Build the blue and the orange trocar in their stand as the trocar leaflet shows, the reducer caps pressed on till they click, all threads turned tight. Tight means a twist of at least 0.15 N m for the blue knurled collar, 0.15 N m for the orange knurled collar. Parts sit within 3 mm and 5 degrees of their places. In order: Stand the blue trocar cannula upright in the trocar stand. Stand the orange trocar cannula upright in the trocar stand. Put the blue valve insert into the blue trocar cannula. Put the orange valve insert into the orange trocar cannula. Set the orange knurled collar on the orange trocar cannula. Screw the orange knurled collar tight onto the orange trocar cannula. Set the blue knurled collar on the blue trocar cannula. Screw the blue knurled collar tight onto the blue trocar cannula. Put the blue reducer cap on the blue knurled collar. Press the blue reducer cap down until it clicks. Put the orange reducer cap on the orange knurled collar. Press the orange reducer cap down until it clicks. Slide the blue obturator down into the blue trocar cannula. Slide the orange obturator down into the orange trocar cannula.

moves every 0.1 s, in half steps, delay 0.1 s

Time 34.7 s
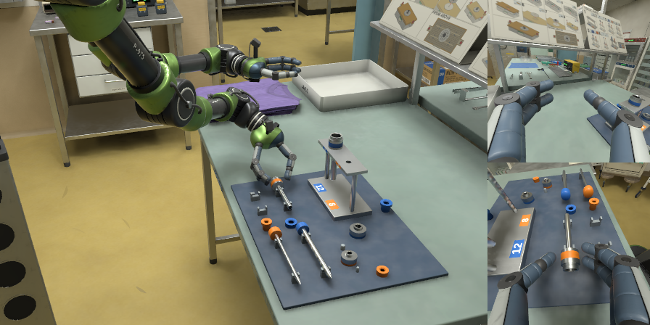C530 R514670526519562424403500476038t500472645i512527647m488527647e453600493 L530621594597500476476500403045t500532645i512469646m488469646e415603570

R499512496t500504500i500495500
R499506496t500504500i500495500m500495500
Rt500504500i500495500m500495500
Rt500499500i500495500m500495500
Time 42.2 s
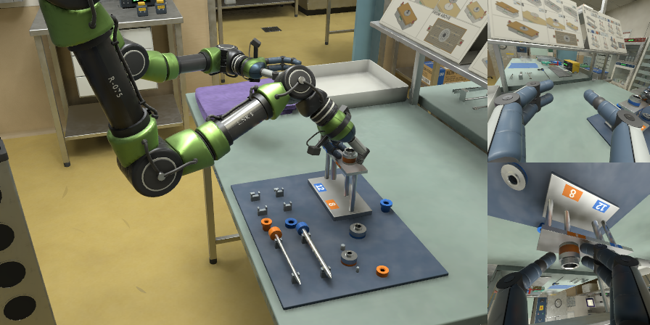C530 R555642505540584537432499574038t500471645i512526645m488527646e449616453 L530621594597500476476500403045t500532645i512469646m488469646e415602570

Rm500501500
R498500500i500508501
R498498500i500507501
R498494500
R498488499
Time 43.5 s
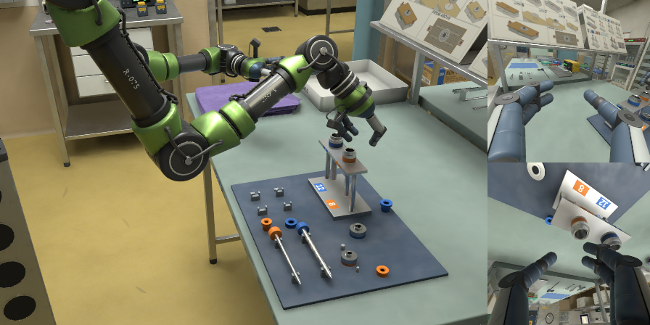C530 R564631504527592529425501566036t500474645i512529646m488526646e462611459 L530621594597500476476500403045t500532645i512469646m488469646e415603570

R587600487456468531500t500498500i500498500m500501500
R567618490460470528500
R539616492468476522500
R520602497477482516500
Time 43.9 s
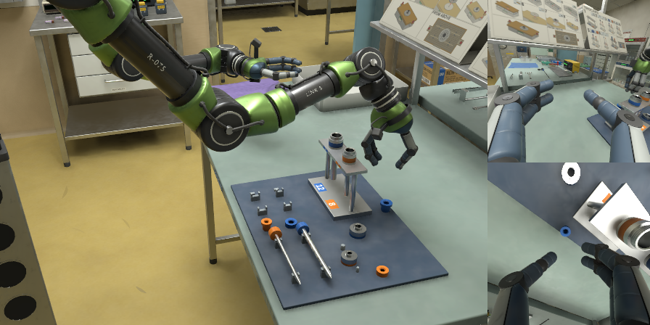C530 R579647501505600508414501551037t500473645i512527646m488526646e481600467 L531622594597500476476500403045t500532645i512469646m488469646e415603570

R506580499
R500558500
R498532499
R498512499500500500500
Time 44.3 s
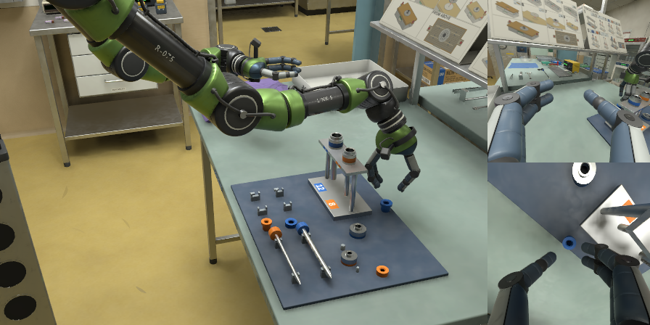C530 R580661501500600500411500546037t500472645i512527646m488526646e487594470 L530621594597500476476500403045t500532645i512469646m488469646e415603570

R498502499
hold
hold
hold
R498512499
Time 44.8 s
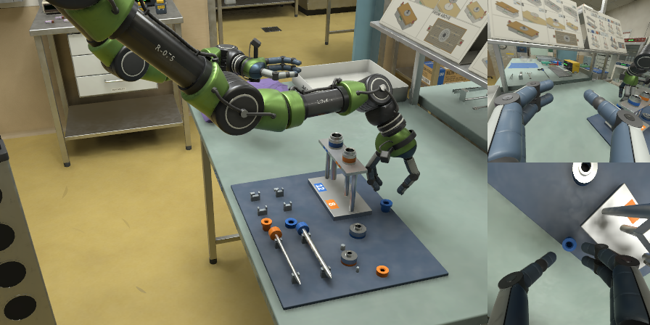C530 R580662501500600500411500546037t500472645i512527646m488526646e488593470 L530621594597500476476500403045t500532645i512469646m488469646e415603570

R498526499
R498540499
R498544499500498498500
R496540499
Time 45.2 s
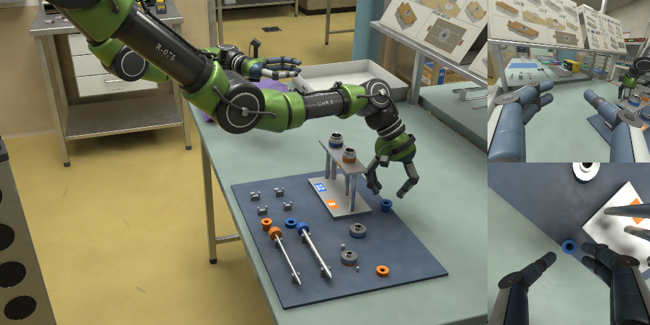C530 R580665501500600500411500546037t500472645i512527646m488526646e489592471 L530621594597500476476500403045t500532645i512469646m488469646e415603570

R496530499t500504500i500496500m500496500
R498520499t500505500
R498512499t500505500i500496500m500496500
Rt500505500i500496500m500496500
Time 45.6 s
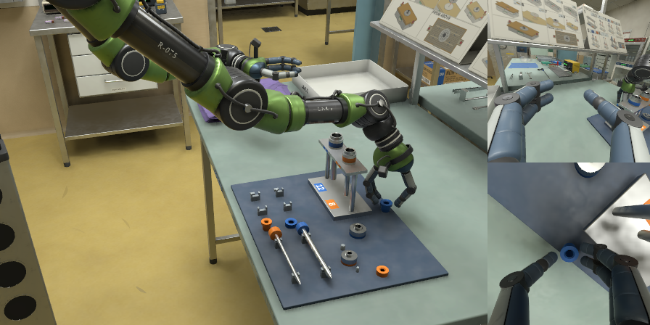C530 R580672501500600500411500545032t500475645i512524646m488524646e490591472 L530621594597500476476500403045t500532645i512469646m488469646e415603570

Rt500505500i500496500m500496500
Rt500505500i500496500m500496500
Rt500501500i500499500m500496500
Rt500501500m500499500
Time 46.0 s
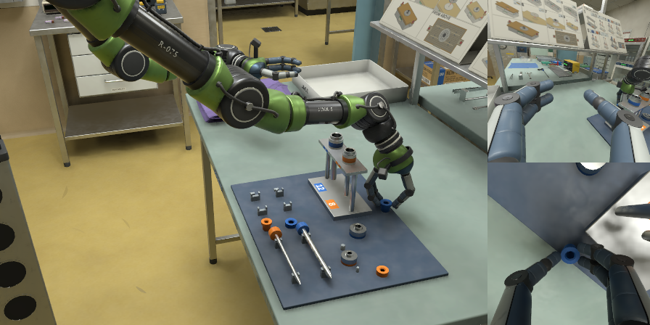C530 R580673501500600500411500545023t500480646i512521646m488520646e490590472 L530621594597500476476500403045t500532645i512469646m488469646e415603570

Rt500506498i500496499m500497499
Rt500512496i500492498m500494498
Rt500512495i500491497m500492497
R495498497t500511496i500490497m500491497
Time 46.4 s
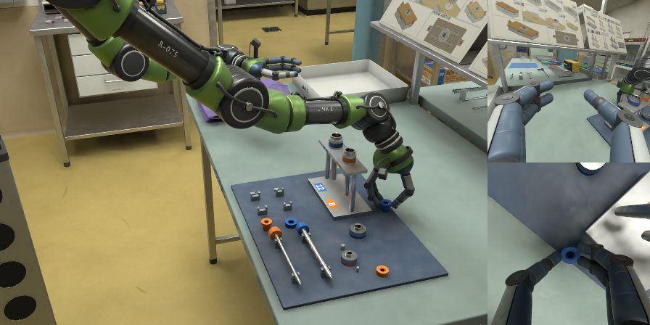C530 R580673501500600500411500545021t500482645i512521647m488519647e490590472 L530621594597500476476500403045t500532645i512469646m488469646e415603570

hold
hold
hold
Rt500511496i500489497m500490497
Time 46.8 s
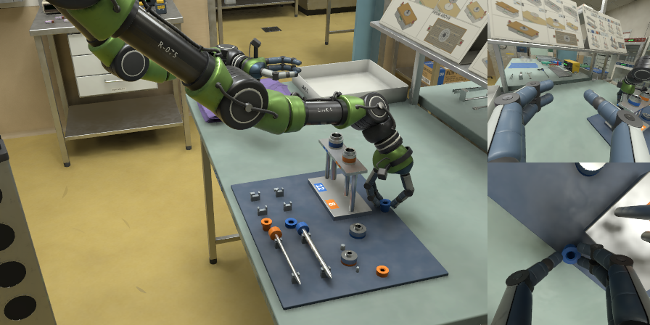C530 R580673501500600500411500545020t500483645i512521646m488519646e490591472 L530621594597500476476500403045t500532645i512469646m488469646e415603570

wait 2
R498476499
R496452501
R498418511500498500500
R497394523500496500500
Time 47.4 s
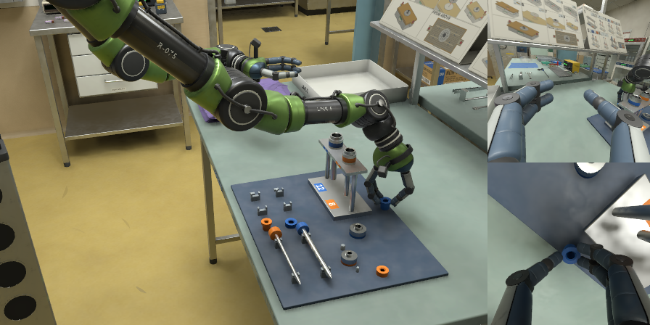C530 R580670501500600500411500545020t500483645i512520647m488519646e489592471 L530622594597500476476500403045t500532645i512469646m488469646e415603570

R493370539500492500500
R485356549500490500500
R473348556500486500500
R459348558500484502500
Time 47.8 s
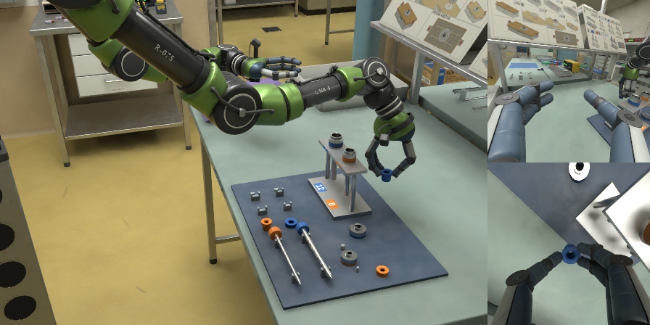C530 R579650506501600500409501542020t500483645i512520647m488519646e486593472 L530621594597500476476500403045t500532645i512469646m488469646e415603570

R442354556503482503500
R428360553503478503500
R411374551503474505500
R401396549503470505500
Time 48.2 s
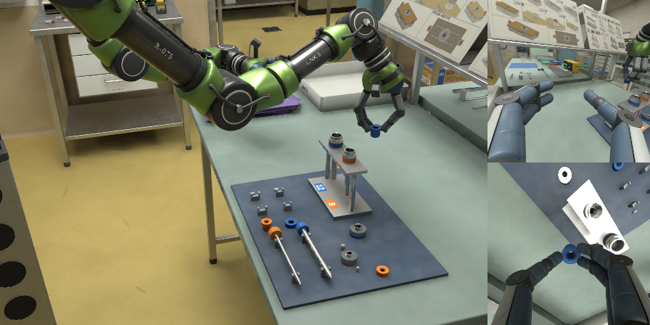C530 R571625516500600501405500533020t500483645i512520647m488519646e484594476 L530621594597500476476500403045t500532645i512469646m488469646e415603570

R403444542503472505500
R415498533501476506500
R441550521501482506500
R466578511
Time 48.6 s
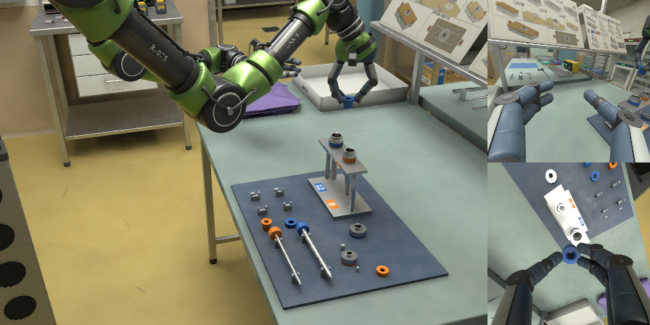C530 R554614524497600502401497516020t500483645i512520647m488519646e476598478 L530621594597500476476500403045t500532645i512469646m488469646e415603570

R484576502
R494560499
R498542499500500500500
R498530499
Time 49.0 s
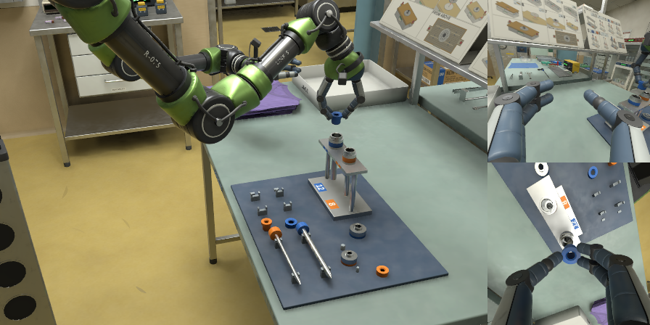C530 R551625525495600502401495512020t500483645i512520647m488519646e473601476 L530621594597500476476500403045t500532645i512469646m488469646e415603570

R498518499i500488496
hold
hold
hold
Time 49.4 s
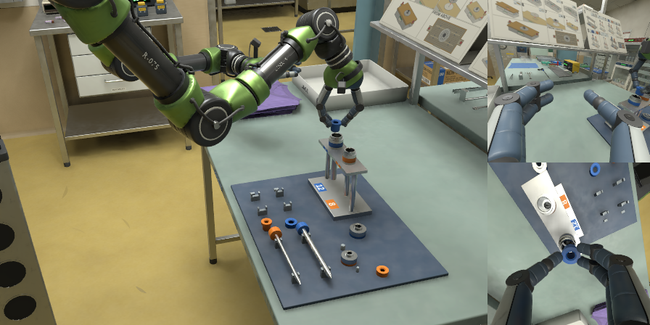C530 R551629525495600502401495512020t500483645i512520646m488519646e472602475 L530621594597500476476500403045t500532645i512469646m488469646e415603570

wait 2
R500500498
R501500498498500500500
R503502497
R504502499496500501500
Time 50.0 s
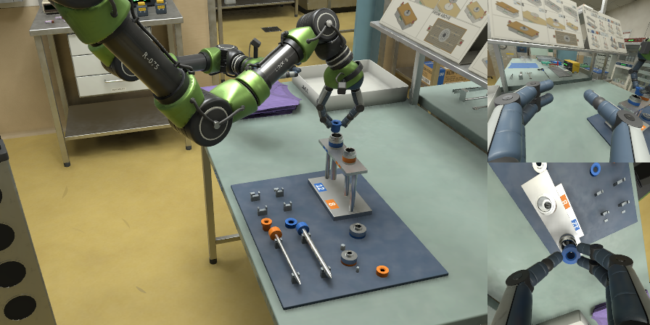C530 R551630525495600502401495512020t500483645i512520646m488519646e472602475 L530621594597500476476500403045t500532645i512469646m488469646e415603570

R504504499
R502506500
R500508498
R497510497
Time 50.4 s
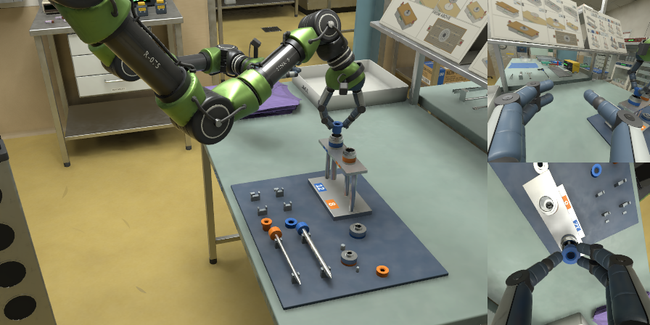C530 R552631525495600500401495512020t500483645i512520646m488519646e473601476 L530621594597500476476500403045t500532645i512469646m488469646e415603570

R497510497
R498512499
R500512498
R500512498
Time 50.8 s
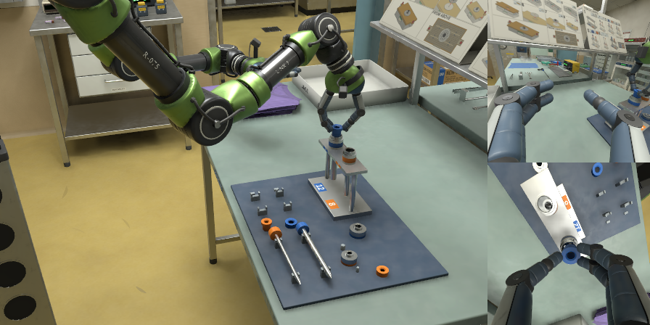C530 R552633525495600500401495513020t500483645i512520646m488519646e472601475 L530621594597500476476500403045t500532645i512469646m488469646e415603570

R498510499
R498510499
R498510499
R498510499t500510497m500489496
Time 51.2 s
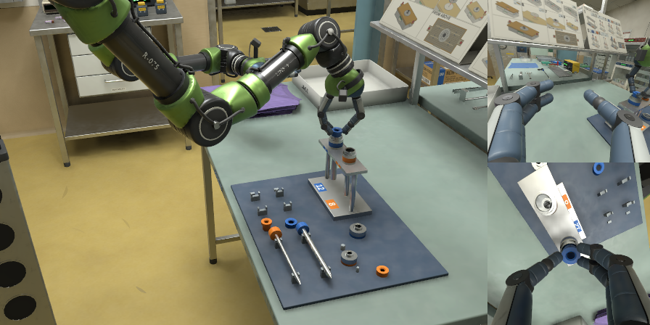C530 R552635525495600500401495513020t500483645i512520646m488519646e472602475 L530621594597500476476500403045t500532645i512469646m488469646e415603570

R498508499
hold
R500502498
hold
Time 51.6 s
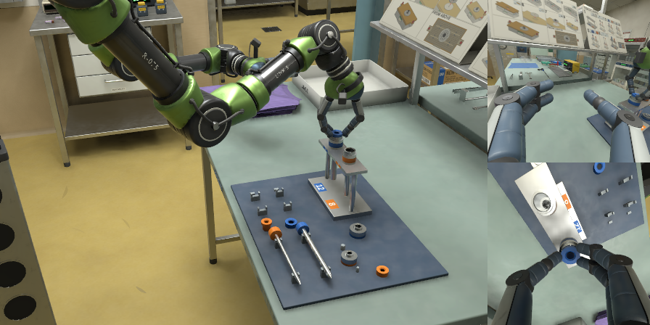C530 R552636525495600500401495512020t500482645i512520646m488518646e472602475 L530621594597500476476500403045t500532645i512469646m488469646e415603570

hold
hold
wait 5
Rt500506498i500494498m500495499
R500500498t500501500i500499500m500499500
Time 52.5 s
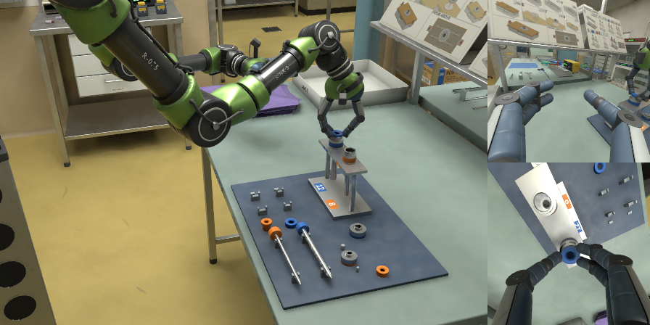C530 R552637525495600500401495513020t500482645i512520646m488518646e472602475 L530621594597500476476500403045t500532645i512469646m488469646e415603570

Rt500498500i500502500m500501500
Rt500497500i500503500m500503500
Rt500496500i500503500m500504500
Rt500492500i500507500m500507500
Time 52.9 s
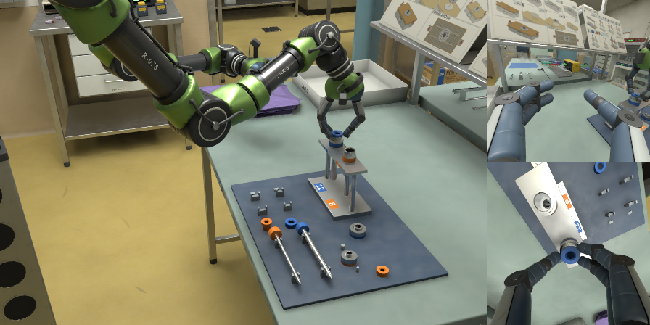C530 R552637525495600500401495512026t500479646i512522646m488521646e472602475 L530621594597500476476500403045t500532645i512469646m488469646e415603570

Ri500505500
Ri500503500m500503500
Rm500501500
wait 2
R498496499
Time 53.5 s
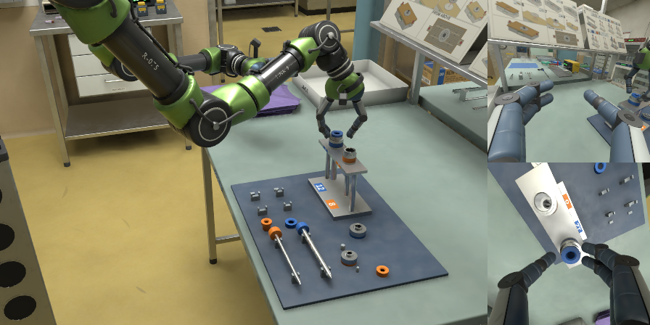C530 R552637525495600500401495513038t500472646i512527647m488527646e472602475 L530621594597500476476500403045t500532645i512469646m488469646e415603570

R498494499
R498490499
R500480498
R500466498
R489454490t500502500i500499500m500499500
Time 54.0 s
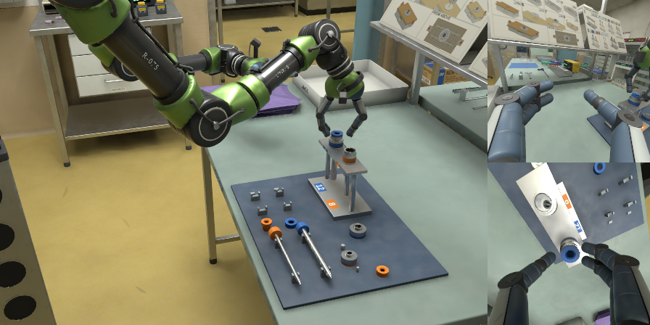C530 R552635525495600500401495513038t500472646i512527647m488527646e472602475 L530621594597500476476500403045t500532645i512469646m488469646e415603570

R471446476t500506498i500496499m500496499
R445458452500500498500t500502500i500499500m500499500
R415484424t500506498i500495499m500496499
R392516405499500496500t500500501i500499500m500500501
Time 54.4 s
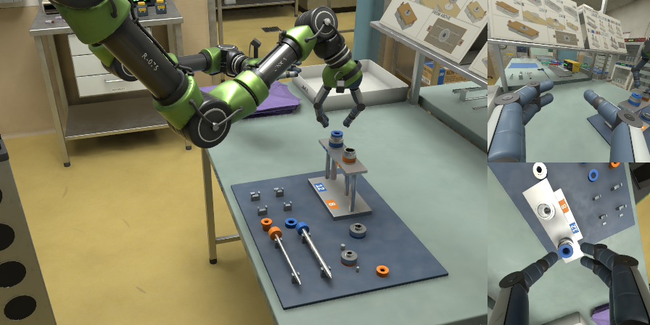C530 R549628522495600500401495512033t500475645i512525646m488524646e471603474 L530622594597500476476500403045t500532645i512469646m488469646e415603570

R382540395t500504499i500497499m500497499
R380558396499500496500t500497501i500501501m500501501
R382568397
R387580402500500498500t500497501
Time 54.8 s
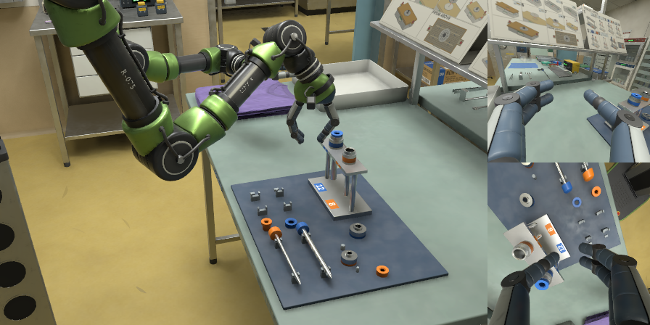C530 R531632506498600500401498512029t500477645i512523646m488523646e453614460 L530621594597500476476500403045t500532645i512469646m488469646e415603570

R393588407500500498500
R406596418
R424598434500500498500
R450590457
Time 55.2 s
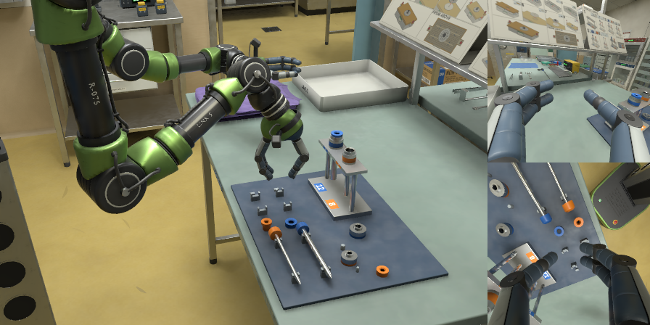C530 R511649488500600500401500512033t500474646i512525647m488525647e426618438 L530621594597500476476500403045t500532645i512469646m488469646e415602570

R474574478
R490550492
hold
hold
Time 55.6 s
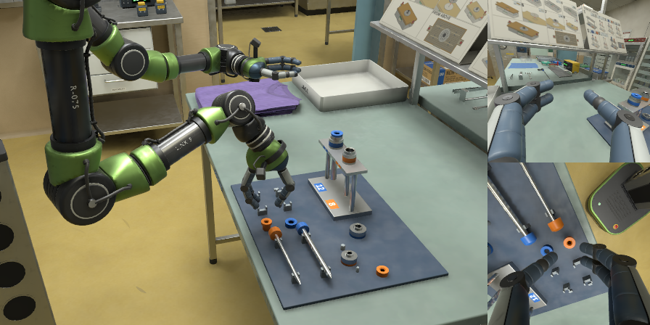C530 R506660484500600500401500512033t500474646i512525647m488525647e421618435 L530621594597500476476500403045t500532645i512469646m488469646e415602570

hold
hold
R498514499
R500530500
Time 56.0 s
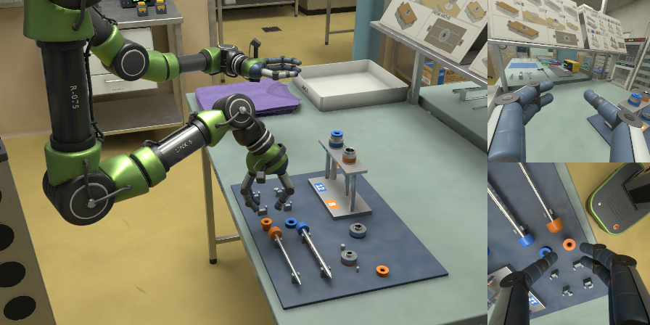C530 R506661484500600500401500512033t500474646i512525647m488525647e421618434 L530621594597500476476500403045t500532645i512469646m488469646e415602570

R500544500
R500546500
R498540499
R498532499t500504500i500495500m500495500
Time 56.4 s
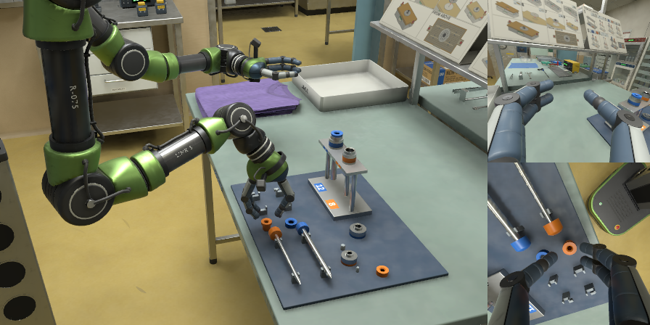C530 R507667484500600500401500512033t500474646i512525647m488525647e421618434 L530621594597500476476500403045t500532645i512469646m488469646e415602570

R498522499t500505500i500494500m500494500
R498514500t500505500i500494500m500494500
Rt500505500i500494500m500494500
Rt500505500i500494500m500494500
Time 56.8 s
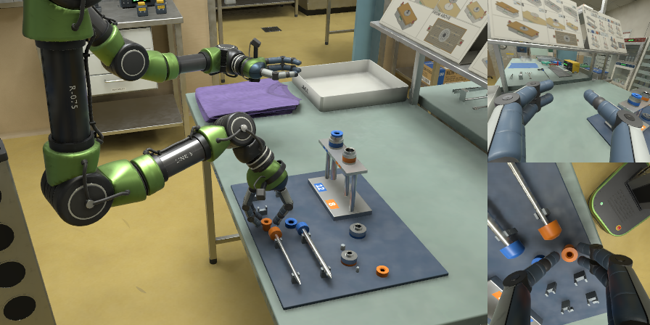C530 R506672484500600500401500512024t500479646i512520647m488520647e420618434 L530621594597500476476500403045t500532645i512469646m488469646e415602570

R500500498t500505500i500494500m500494500
Rt500501499i500498499m500499499
Rt500506498i500495498m500496498
Rt500511495i500492496m500492496
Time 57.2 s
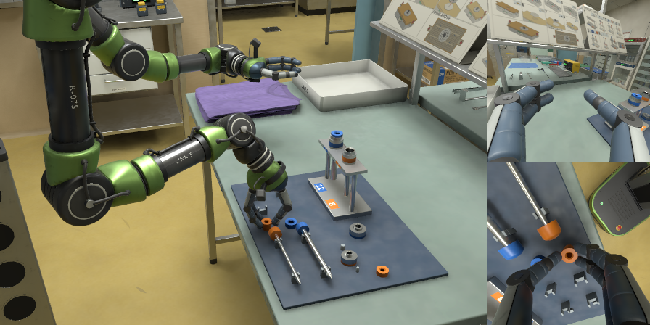C530 R506672484500600500401500512018t500481646i512516648m488516647e420618434 L530621594597500476476500403045t500532645i512469646m488469646e415602570

Rt500514494i500489496m500490496
R498496500t500513495
R498478500
R500454500t500511496
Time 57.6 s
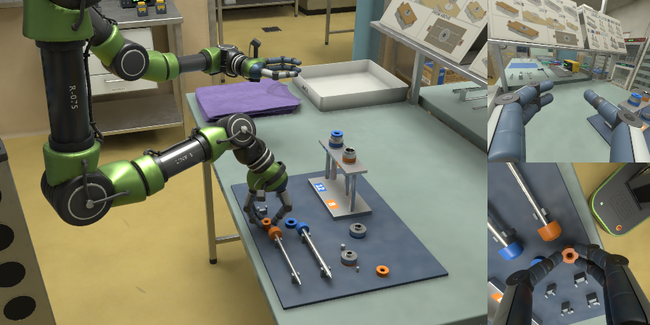C530 R507673484500600500401500512015t500483644i512516647m488515646e420618434 L530621594597500476476500403045t500532645i512469646m488469646e415602570

R514424505500498500500
R534400512
R560384525500496502500
R582378533500494502500
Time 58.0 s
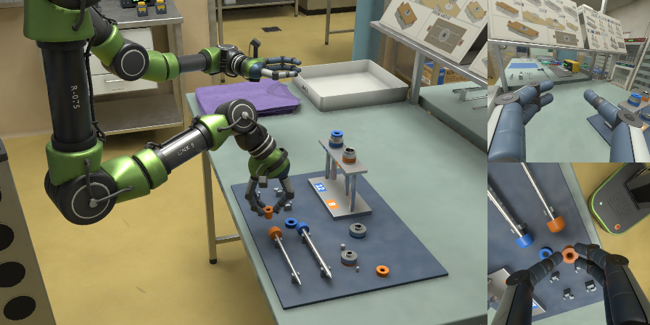C530 R508662485500600500401500512015t500483644i512516647m488515646e422618436 L530621594597500476476500403045t500532645i512469646m488469646e415602570

R598378540501494504500
R609382543500494502500
R616390546500494502500
R619396549500494502500
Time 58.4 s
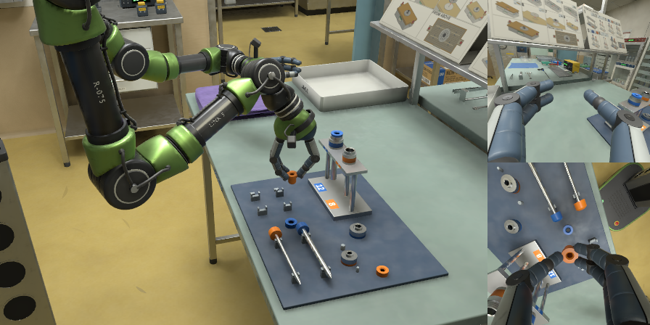C530 R524642492498600501400498509015t500483644i512516647m488515646e440618448 L530621594597500476476500403045t500532645i512469646m488469646e415602570

R623406550500494502500
R623418550502494501500
R607452544502496501500
R584484533502496501500
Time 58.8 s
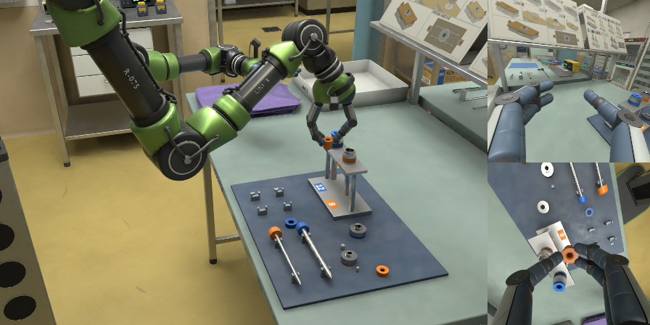C530 R545626501497600501400497505015t500483644i512516647m488515646e463610462 L530621594597500476476500403045t500532645i512469646m488469646e415603570

R550514519
R523526509
R504530501
R498528499i500488495
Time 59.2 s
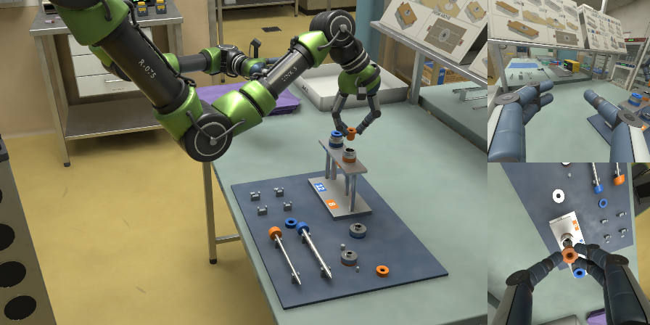C530 R556626506496600501400495503015t500483644i512516647m488515646e472605466 L530622594597500476476500403045t500532645i512469646m488469646e415603570

R498520499
hold
hold
hold
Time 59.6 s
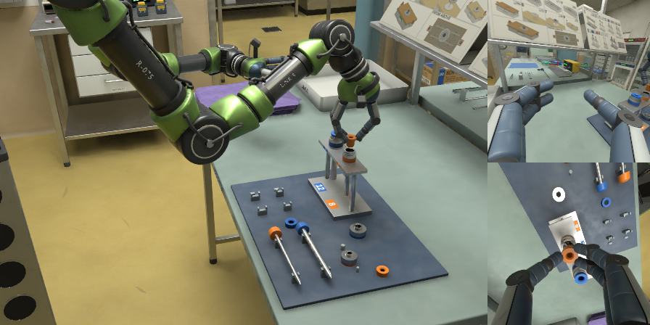C530 R556630506496600502400496503015t500483644i512516646m488515646e471606465 L530621594597500476476500403045t500532645i512469646m488469646e415603570

hold
hold
R498500500496500501500
R499504502492500502500
R499508502
